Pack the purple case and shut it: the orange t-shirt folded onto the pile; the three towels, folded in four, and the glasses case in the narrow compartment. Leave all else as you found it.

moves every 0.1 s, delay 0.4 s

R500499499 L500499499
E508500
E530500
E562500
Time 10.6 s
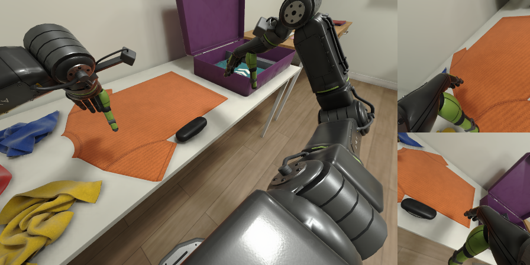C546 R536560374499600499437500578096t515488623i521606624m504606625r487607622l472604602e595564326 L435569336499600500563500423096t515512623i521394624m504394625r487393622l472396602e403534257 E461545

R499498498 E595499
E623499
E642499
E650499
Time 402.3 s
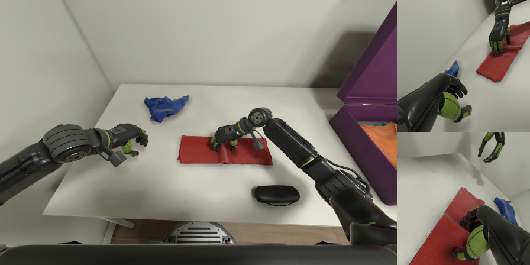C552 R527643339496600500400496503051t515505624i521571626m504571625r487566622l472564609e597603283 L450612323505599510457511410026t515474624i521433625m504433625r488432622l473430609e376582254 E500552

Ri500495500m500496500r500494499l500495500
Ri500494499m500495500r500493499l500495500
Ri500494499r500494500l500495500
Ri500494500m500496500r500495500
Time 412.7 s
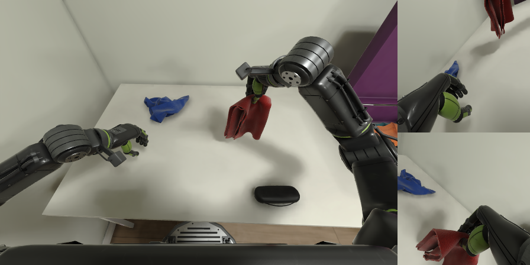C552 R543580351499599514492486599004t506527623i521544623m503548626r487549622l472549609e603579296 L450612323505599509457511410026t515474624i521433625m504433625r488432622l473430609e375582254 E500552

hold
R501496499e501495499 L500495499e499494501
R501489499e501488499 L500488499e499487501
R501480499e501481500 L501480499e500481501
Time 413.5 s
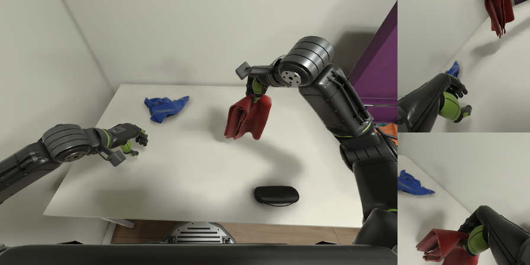C552 R543580351499599514492486599004t506527623i521544623m503548626r487549622l472549609e603579296 L450611323505599510457511410026t515474624i521433625m504433625r488432622l473430609e375581254 E500552

R501478499e500479499 L501478499e500479500
R501479498e501479499 L501479499e500479500
R501482498e501481498 L501482499e500480499
R500489499e501487498 L500489499e500486498
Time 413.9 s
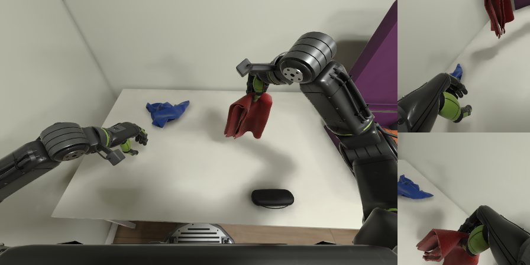C552 R543579351499599514492486599004t506527623i521544623m503548626r487549622l472549609e603578297 L450610322505599509457510410026t515474624i521433625m504433625r488432622l473430609e375581254 E500552

hold
hold
R501498498
hold
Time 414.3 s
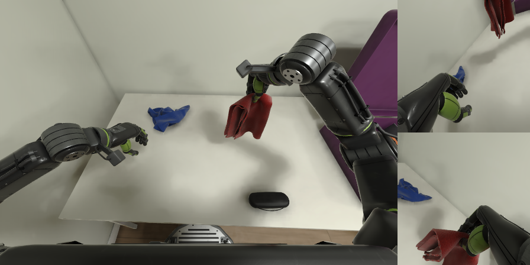C552 R543579351499599514492486599004t506527623i521544623m503548626r487549622l472549609e603577296 L450610322505599510457511410026t515474624i521433625m504433625r488432622l473430609e375580254 E500552

hold
hold
hold
hold
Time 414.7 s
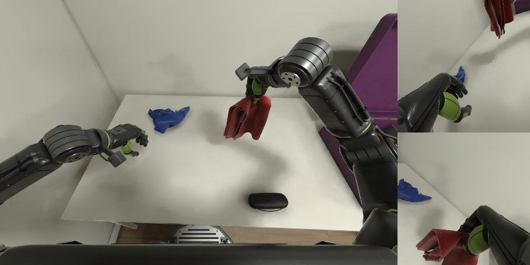C552 R543581351499599514492486599004t506527623i521544623m503548626r487549622l472549609e604579296 L450612322505599509457511410026t515474624i521433625m504433625r488432622l473430609e375582253 E500552

hold
hold
hold
hold
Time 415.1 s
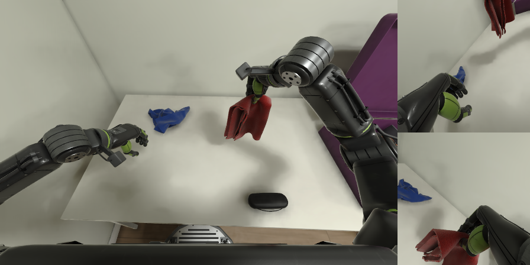C552 R543580351499599514492486599004t506527623i521544623m503548626r487549622l472549609e604579296 L450612322505599510457511410026t515474624i521433625m504433625r488432622l473430609e375582254 E500552

hold
hold
hold
hold
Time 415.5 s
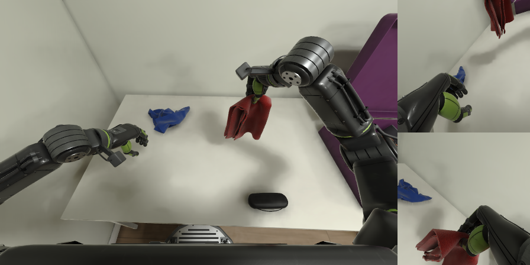C552 R543580351499599514492486599004t506527623i521544623m503548626r487549622l472549609e604579296 L450612322505599510457511410026t515474624i521433625m504433625r488432622l473430609e375582254 E500552

hold
hold
hold
hold
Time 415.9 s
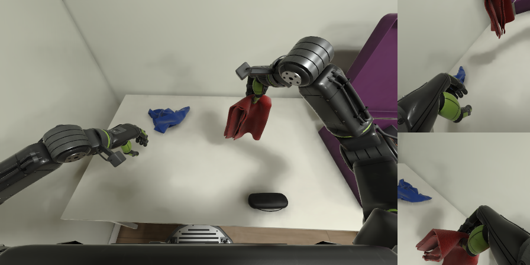C552 R543580351499599514492486599004t506527623i521544623m503548626r487549622l472549609e604579296 L450612322505599509457511410026t515474624i521433625m504433625r488432622l473430609e375581254 E500552

hold
hold
hold
hold
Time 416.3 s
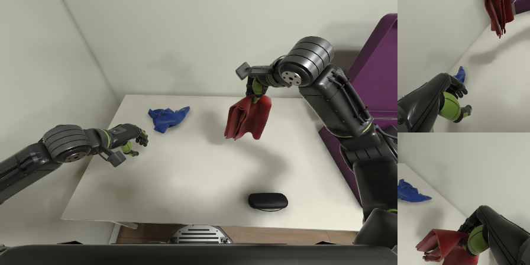C552 R543580351499599514492486599004t506527623i521544623m503548626r487549622l472549609e604579296 L450612322505599509457511410026t515474624i521433625m504433625r488432622l473430609e375581254 E500552

hold
hold
hold
hold
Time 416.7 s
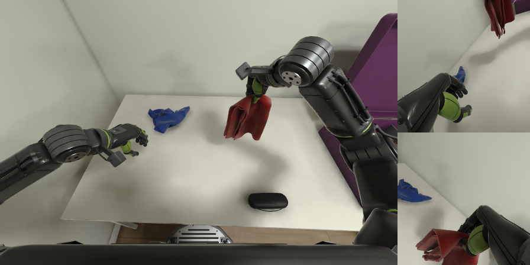C552 R543580351499599514492486599004t506527623i521544623m503548626r487549622l472549609e604579296 L450612322505599509457511410026t515474624i521433625m504433625r488432622l473430609e375581254 E500552

hold
hold
B500499500
B500495500
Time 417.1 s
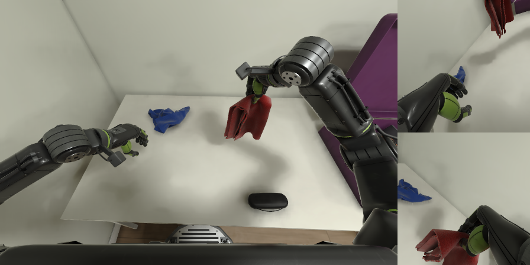C552 R543580351499599514492486599004t506527623i521544623m503548626r487549622l472549609e604579296 L450612322505599509457511410026t515474624i521433625m504433625r488432622l473430609e375581254 E500552

B500489500
B499484500
B499478499
L503498498 B499473499
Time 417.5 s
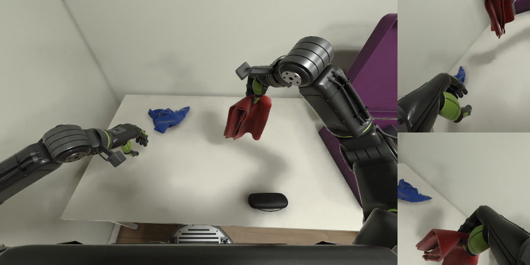C552 R543580351499599514492486599004t506527623i521544623m503548626r487549622l472549609e604579296 L450612322505599509457511410026t515474624i521433625m504433625r488432622l473430609e375581254 E500552

B499468499
B499463500
B499458499
B499453499
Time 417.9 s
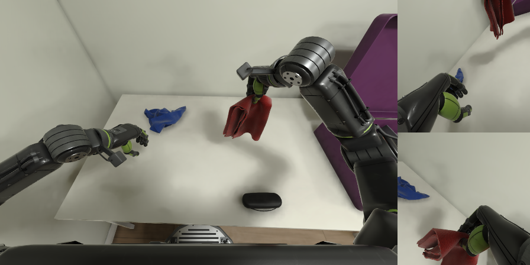C552 R544580351499599514492486599004t506527623i521544623m503548626r487549622l472549609e603579296 L450612322505599510457511410026t515474624i521433625m504433625r488432622l473430609e375582254 E500552

B499450499
B498446499
B498443499
B498439499
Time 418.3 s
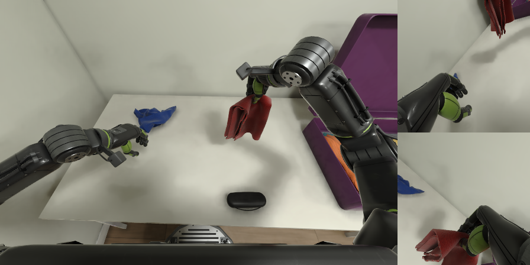C552 R543580351499599514492486599004t506527623i521544623m503548626r487549622l472549609e605579296 L450612322505599509457511410026t515474624i521433625m504433625r488432622l473430609e376582254 E500552

B498436499
B498434499
B498433499
B498431498
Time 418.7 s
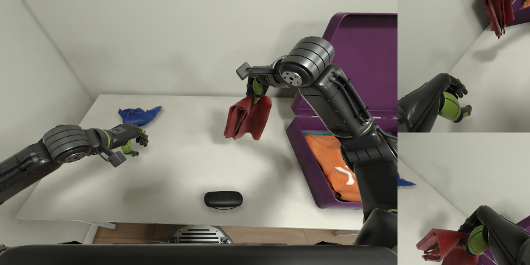C552 R543580351499599514492486599004t506527623i521544623m503548626r487549622l472549609e601579296 L450612322505599510457511410026t515474624i521433625m504433625r488432622l473430609e372582254 E500552

B498429498
B498430499
B498429499
B498429499
